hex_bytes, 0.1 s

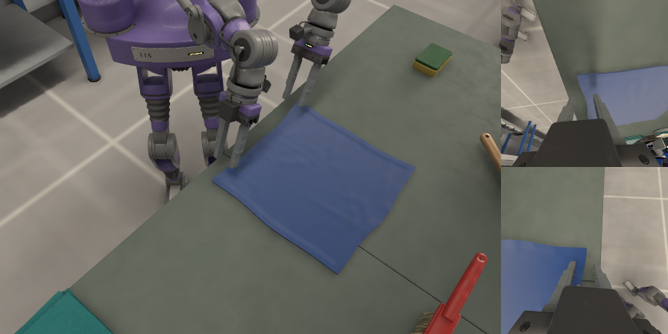R -43 706 561, -23 90 -36, -76 6 65, 34. L 114 706 743, -28 86 -42, 76 -7 -65, 34. Camera 1607, 1 80 60, 100 -1 0

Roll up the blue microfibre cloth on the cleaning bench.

7E87FA82F7EC8017F39328167EF82D8108017F691F
